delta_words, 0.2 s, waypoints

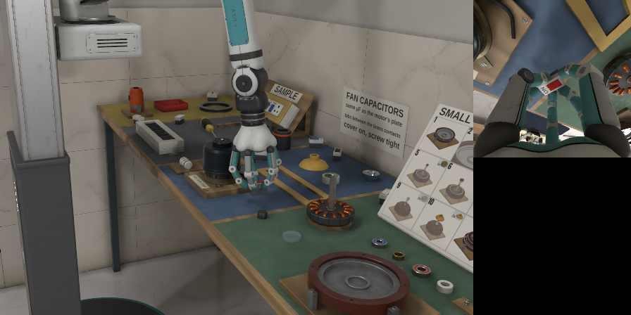R 62 482 1225, 10 99 -4, 22 -6 -97, 21, tips 0 -18 147, 29 -9 146, 10 16 146, -10 15 146, -28 -9 146. Base. Camera 544, 1 32 95, 100 -2 0

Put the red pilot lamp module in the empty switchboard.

R right 21 up 87 away 94 tipnear 9 ccw 22 tipright 21 close 14t500509496i489503496m496491495r505491495l510502496 B500500500
